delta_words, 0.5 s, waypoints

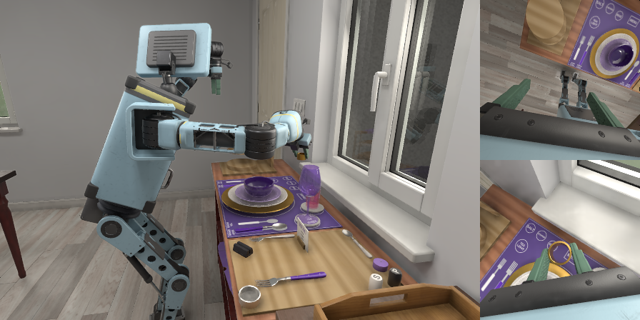R 277 325 1160, 33 82 47, 81 0 -58, 40. L -126 54 1418, 0 100 0, 28 0 -96, 110. Base. Camera 524, 0 29 96, 100 1 0

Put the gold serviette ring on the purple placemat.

R left 9 down 123 away 69 tipaway 0 close 8 L right 0
